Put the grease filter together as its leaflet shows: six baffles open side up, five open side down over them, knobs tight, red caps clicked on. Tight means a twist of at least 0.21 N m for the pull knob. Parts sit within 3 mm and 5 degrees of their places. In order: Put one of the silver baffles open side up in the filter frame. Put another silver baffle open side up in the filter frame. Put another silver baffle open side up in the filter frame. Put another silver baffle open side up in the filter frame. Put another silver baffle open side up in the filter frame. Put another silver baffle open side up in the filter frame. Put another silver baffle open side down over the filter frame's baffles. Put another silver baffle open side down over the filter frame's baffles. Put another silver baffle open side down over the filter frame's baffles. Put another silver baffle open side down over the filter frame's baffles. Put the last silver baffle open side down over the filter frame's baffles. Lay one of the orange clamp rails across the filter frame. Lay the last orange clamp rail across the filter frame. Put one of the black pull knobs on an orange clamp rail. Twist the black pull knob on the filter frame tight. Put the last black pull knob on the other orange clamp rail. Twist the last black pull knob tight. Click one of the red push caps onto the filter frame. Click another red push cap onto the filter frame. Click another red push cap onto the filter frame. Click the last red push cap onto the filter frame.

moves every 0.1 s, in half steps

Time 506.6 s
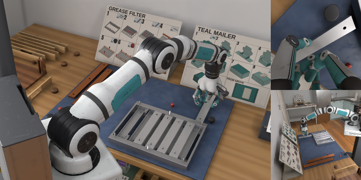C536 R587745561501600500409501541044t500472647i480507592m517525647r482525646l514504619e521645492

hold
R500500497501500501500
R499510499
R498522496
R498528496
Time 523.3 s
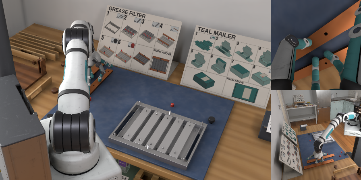C536 R457750608516599493410517541042t500471646i612464630m517523645r482523645l388464630e456651517

R502490477t500491492m504507493r496508493
R503488470t500497488m502503489r499503489
R503486470t500505491m500500495r501500495
R503488470t500504499i499501500m500500499l499499499
R503488467t500497503i500501500m500500499r500500499l498499498
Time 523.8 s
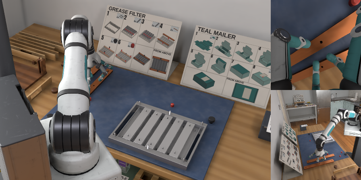C536 R458747601516599493410517541052t500468636i611464630m520528637r480528637l389464631e456641514

R503488467t500499499i501500499m498497496r502497496
R503486470t500501496
R502488477t500503495r501498497
R501494487t500502499i499500501r500499499l501500500
Rt500499501m500500499l500500499
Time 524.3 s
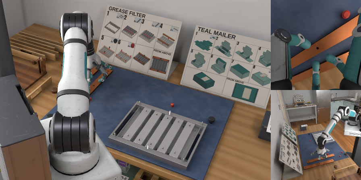C536 R459745596516599493410517541047t500468633i613463629m518525633r482525633l389464631e456634511

R500498497t500501500m499499499
Rt500502499i498501502m498497498r502497498l499500499
Rt500501499i500500499m500501500r500500499l496499496
Ri501500499m500501500l496499496
Rr499501501l496499496
hold
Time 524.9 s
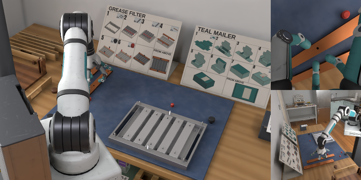C536 R459745596516599493410517541046t500469633i613463629m518525632r482525632l391465633e456634511

R500492497
R500480497
R500470497500506500500
R500464497503516500500
R500470500504538501500
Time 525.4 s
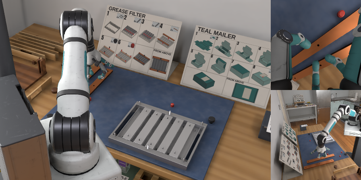C536 R459739596515599493414517549046t500469633i613463629m518525632r482525633l391465633e457631510

R501482499507566504500
R501494499510584504500
R501496499511590502500
R500496497511590505500
R500496497511592505500
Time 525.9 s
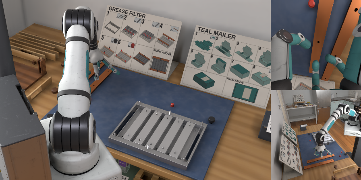C536 R459738596506600494473507596046t500469633i613464629m518525632r482525633l391465633e459630509

R501498496511592505500
R500498497511590505500
R500496497510590504500
R500496497507592501500
R498498496504592501500
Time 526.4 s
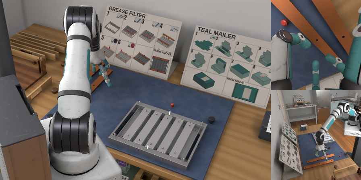C536 R459738596501600500555500584046t500469633i613464629m518525632r482525633l391465633e461626507

R499498499501590501500
R500498497501590501500
R500498497500592500500
R498498496500592500500
R497500497500592500500
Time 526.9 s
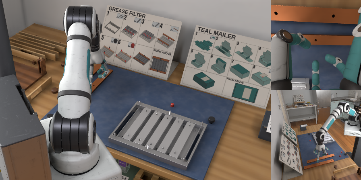C536 R459738596500600500599500514046t500469633i613464629m518525632r482525633l391465633e461626507

R499502499501590501500
R500504497501586501500
R500514497500566500500
R500528497500534500500
R499530499501512499500
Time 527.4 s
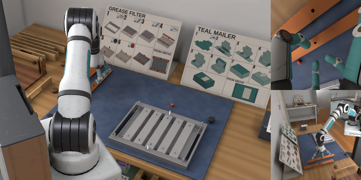C536 R458743596500600500591500459046t500469633i613464629m518525632r482525633l391465633e461628508

hold
hold
hold
R501516496499498501500
R501536496
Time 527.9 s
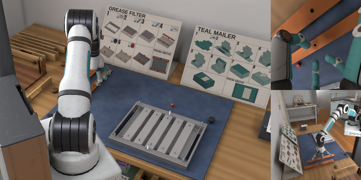C536 R459747596500600500591500459046t500469633i613464629m518525632r482525633l391465633e461630509

R500542497
R499534499
R500526497
R500518497
hold
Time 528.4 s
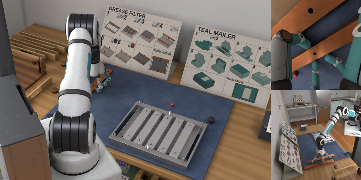C536 R459755596500600500591500459046t500469633i613464629m518525632r482525633l391465633e461635511

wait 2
Rt500502500m499497501r502497500
Rt500506500m497495501r504494500
Rt500509500m495492500r506492500
Rt500506500m494491500
Rt500501499m499499499r501499499
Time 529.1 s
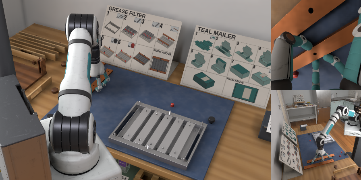C536 R459755596500600500591500459035t500474634i613464629m515520634r485520634l391465633e461635511

Rt500504497i498500502m499498497r502497497l497499497
Rt500508494i494502505m497496495r503495495l500499500
Rt500510494m496494495r504493495l503501502
Ri494502505l505502504
Ri494502505m497493496r503492495l506502505
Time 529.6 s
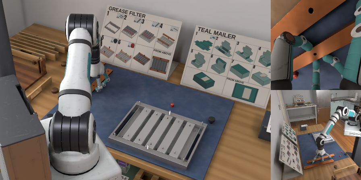C536 R458755596500600500591500459034t500475632i608465633m513521632r486521633l393465634e461635511

Ri494502505l506502505
Ri494502505m498492496r503491495
hold
Ri505498496l495498496
Ri503499497l496499497
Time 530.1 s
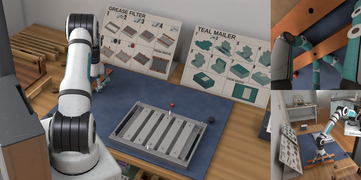C536 R459755596499600500591500459034t500475633i608465633m513521633r487521633l393465634e461635511

hold
Ri502499498l497499498
Ri503499497l497499497
Ri502499498l498499498
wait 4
R500486497
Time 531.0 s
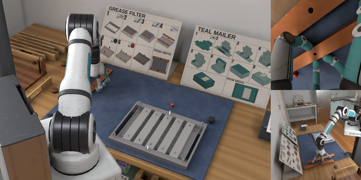C536 R459755596500600500591500459034t500475633i611464631m513521633r487521633l391465633e461634511

R500474497
R499456499
R501442496501498501500
R508430483501492501500
R520428464500486500500
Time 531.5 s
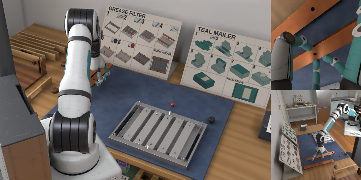C536 R459744595499600500592501462034t500475633i611464631m513521633r487521633l391465633e462627507

R536450438500476500500
R550478415500466500500
R556494402499460499500
R558496403499458499500
R556498405500458500500
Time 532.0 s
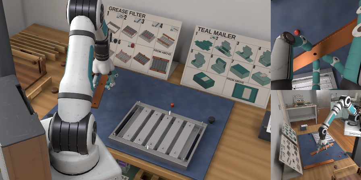C536 R472738574500600500600500492034t500475633i611464631m513521633r487521633l391465633e467611494

R556498402500460500500
R556496402499460499500
R558496403499460499500
R556496405499460499500
R555496403499460499500
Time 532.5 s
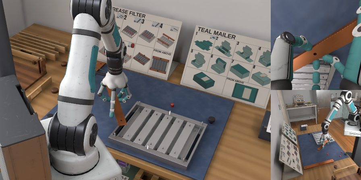C536 R489738546500600500595500532034t500475633i611464631m513521633r487521633l391465633e474599477

R555496403499460499500
R556496402499460499500
R556498402497460500500
R556498402497460500500
R556496405500460500500
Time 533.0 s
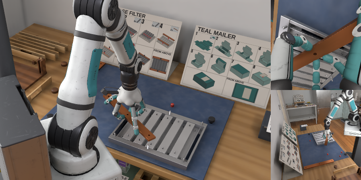C536 R502738523499600500579501562034t500475633i611464631m513521633r487521633l391465633e478594466

R556496405500460500500
R558496403499460499500
R556498405499460499500
R551500413499462499500
R543504428499468499500
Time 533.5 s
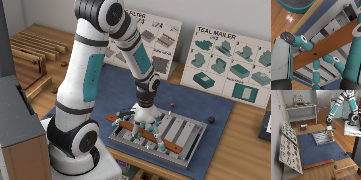C536 R517738499499600500551500586034t500475633i611464631m513521633r487521633l391464633e481591455

R528514452499480499500
R515522473499490499500
R507516490
hold
hold
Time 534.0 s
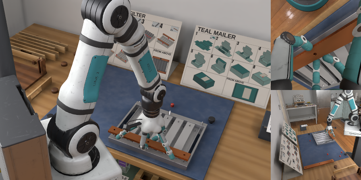C536 R521742492500600499542501591034t500475633i611464631m513521633r487521633l391464633e485592455

R500496497
R500498497
R501504496499500501500
R503510494499500504500
R501514496
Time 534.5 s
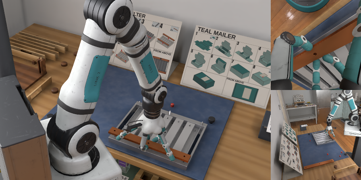C536 R521744492498600499542502591034t500475633i611464631m513521633r487521633l391464633e486593456

R500516497
R498520496
R498520496
R498512496
hold
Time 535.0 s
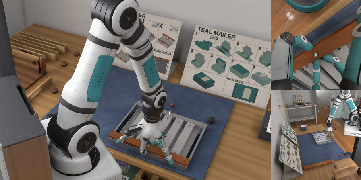C536 R522748492498600499542502591034t500475633i611464631m513521633r487521633l391464633e490595460

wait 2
R498498496t500504498m499496498r501495498l499500499
Rt500499500m500499500r500499500l499500500
Rm500501500r500501500
Rm501501500r499501500l499500499
Rt500499500l500499500
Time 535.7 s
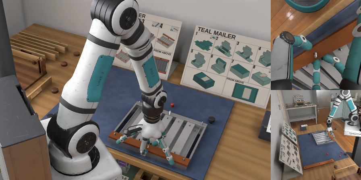C536 R521748491498600499542502591037t500473633i611464631m514522633r486522633l391465633e490595460

Rt500499500m501501500r499501500l502500502
Rt500495500m504504500r496504500l500500501
Ri501500499m505504499r495505499l498500498
Ri502500499m503502499r496503499l496499497
Rt500499500
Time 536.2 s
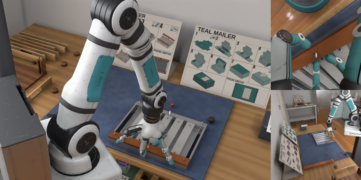C536 R521748491498600499542502591047t500469633i612464630m518525632r482526633l390464632e490595460

Rr500499500
Rr500499500l498499498
hold
Rl499500499
hold
R500492497i500500499
R500482497
R499466501
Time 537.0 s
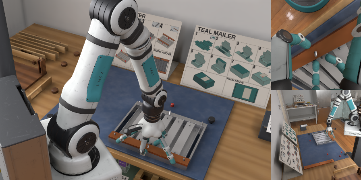C536 R521746491498600499542502591047t500469633i612464630m518525632r482525633l388464629e488593457

R495452506i501499499
R480452528500490500500
R461470559500476500500i500500501
R448488585500466500500i500500501
R442498594500464500500
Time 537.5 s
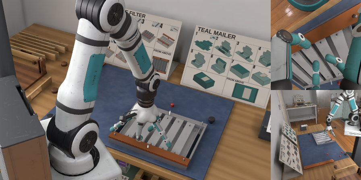C536 R514738503499600498528502596047t500469633i613463629m518525632r482525633l388464629e481592457

R439498594501464501500
R441498592501466501500i501500499
R441498592501466501500
R441500592501466501500
R441500592504464501500
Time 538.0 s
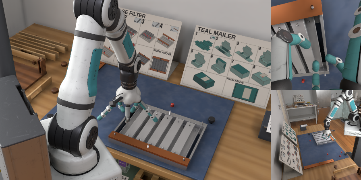C536 R498738529500600497496503600047t500469633i611464631m518525632r482525633l388464629e477596470

R441500592504464501500
R441498592501466501500
R441498592501466501500
R442498594501466501500
R441498592503466500500
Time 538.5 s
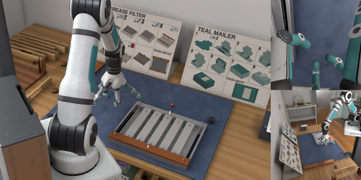C536 R483738554500600498465502594047t500469633i611464631m518525632r482525633l388464629e471603484

R441498592503466500500
R442498591501466501500
R442498591501466501500
R442498591503464500500
R441498592503464500500
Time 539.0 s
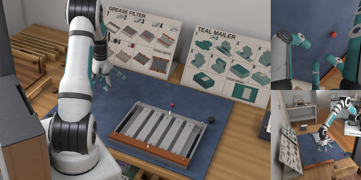C536 R467738579500600499437501577047t500469633i612464631m518525632r482525633l388464629e465615498

R441498592501466501500
R442498591501466501500
R442498591503466500500
R443500587503466500500
R449506578503468500500
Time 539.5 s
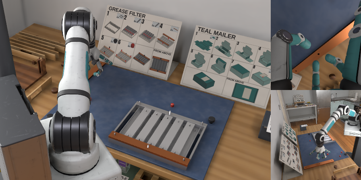C536 R452738604501600499415501553047t500469633i612464631m518525632r482525633l388464629e458635511

R460514564503474500500
R476526538
R488530516
hold
R500502500501500501500
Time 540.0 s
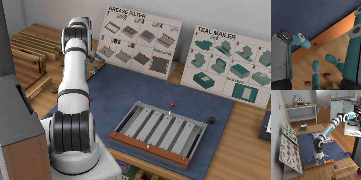C536 R446744614501600500410501543047t500469633i612464631m518525632r482525633l388464629e455650517

hold
hold
hold
R498516496
R497534494
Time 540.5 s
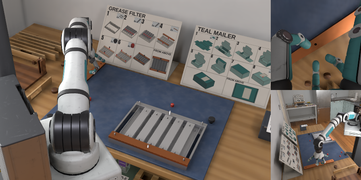C536 R446746614500600500410500543047t500469633i612464631m518525632r482525633l388464629e455651517

R498540493
R500532497503498500500
R500526497
R500516497
R500506497
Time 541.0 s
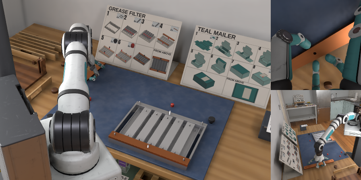C536 R445754614500600501409500542047t500469633i612464631m518525632r482525633l388464629e455655518

hold
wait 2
Rt500502500i501499499m498497500r502497500
Rt500506500m496494500r504494500
Rt500509500m495492500r506492500
Ri501500499m494491500r506491500
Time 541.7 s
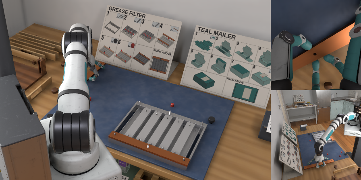C536 R446755614500600501409500542036t500473633i612463630m515521633r485521633l388464629e455655518

Rt500501499m500500499r500499499
Rt500504496i500501500m499498497r501497497l502500501
Rt500508494i497501503m498495495r502495495l506502505
Rt500510494i494502505m497493495r504493495l506502505
Rt500509495i493502506l506502505
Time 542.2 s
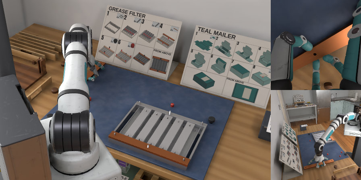C536 R446755614500600501409500542034t500475632i608465633m514521632r486521633l393465633e455655518

Ri493502506l506502505
Rr503492495l506502505
Ri493502505l506502504
Ri493502505l506502504
Ri504499497l494498495
Ri506498495
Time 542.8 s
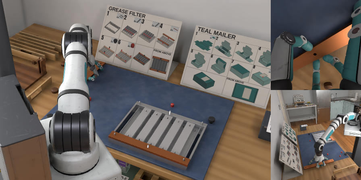C536 R446755614500600500409500543034t500475632i606466635m514521632r487521633l396466636e455655518

Ri507498494
Ri506498495l494498495
Ri502499498l498499498
Ri499500501
Ri498501502
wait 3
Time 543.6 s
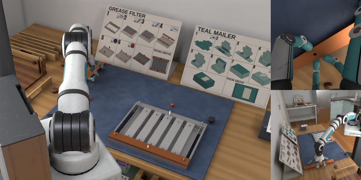C536 R446755614500600501409500542034t500475633i611464631m514521632r487521633l389464630e455655518

R500486497
R500472497
R500456497
R501442496500502500500
R508432488500512500500
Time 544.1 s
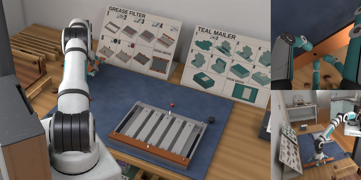C536 R446746614500600501410500544034t500475633i611464631m514521632r487521633l389464630e455650517

R521430481500526500500
R540450469500552500500
R555478459500576500500
R564494453500588500500
R565494451499590501500
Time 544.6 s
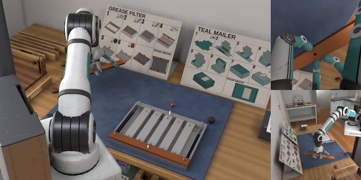C536 R459738605500600501451499587034t500475633i611464631m514521632r487521633l389464630e460634511

R566494450499592501500
R566496450500592500500
R566496450500590500500
R566494450500590500500
R565494451500590500500
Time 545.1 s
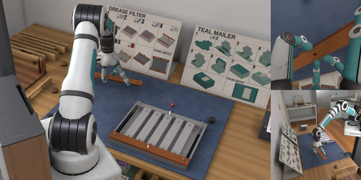C536 R477738592500600501532499595034t500475633i611464631m514521632r487521633l389464630e468623504

R565496451500590500500
R566496450500590500500
R566496450500590500500
R566496453500590500500
R565496451499590499500
